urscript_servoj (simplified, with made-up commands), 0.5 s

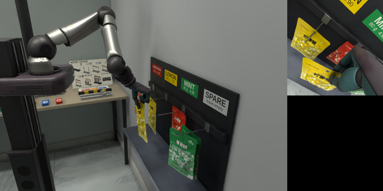R joints -35 68 -64 121 -57 -67 65, 490 -55 1123, 0 0 -100, 96 29 0, 0, tips 15 38 125, 16 53 126, 7 44 70, -9 40 62, -22 40 56. Torso joints 977. Camera 438 -948 1522, 7 93 -36, 100 -8 0
servoj([-0.6089, 1.1937, -1.1132, 2.1094, -0.9911, -1.1718, 1.1346])
rq_move(255)
set_thumb([0.015, 0.038, 0.125])
set_index([0.016, 0.053, 0.126])
set_middle([0.007, 0.044, 0.070])
set_ring([-0.009, 0.040, 0.062])
set_little([-0.022, 0.040, 0.056])
set_torso([0.977])

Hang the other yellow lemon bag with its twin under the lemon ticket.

servoj([-0.8177, 1.1379, -1.0950, 2.2117, -0.9268, -1.0730, 1.1848])
set_thumb([0.015, 0.043, 0.123])
set_index([0.017, 0.046, 0.124])
set_ring([-0.010, 0.040, 0.062])
